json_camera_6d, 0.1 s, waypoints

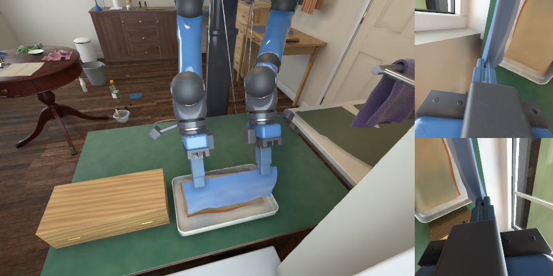R -21 107 469, 10 98 19, 23 16 -96, 2. L 150 82 504, 10 98 20, -22 -17 96, 2. Base. Camera 569, 3 -74 -67
{"right": {"position": [-0.021, 0.107, 0.469], "rotation": [0.969, -0.141, 0.205, 0.227, 0.164, -0.960], "gripper": 0.002}, "left": {"position": [0.150, 0.082, 0.504], "rotation": [-0.970, 0.138, -0.201, -0.223, -0.171, 0.960], "gripper": 0.002}, "base": [0.000, 0.000, 0.000]}

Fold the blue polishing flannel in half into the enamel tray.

{"right": {"position": [-0.021, 0.108, 0.469], "rotation": [0.971, -0.133, 0.200, 0.220, 0.163, -0.962], "gripper": 0.001}, "left": {"position": [0.150, 0.082, 0.504], "rotation": [-0.968, 0.143, -0.208, -0.230, -0.162, 0.960], "gripper": 0.000}, "base": [0.000, 0.000, 0.000]}
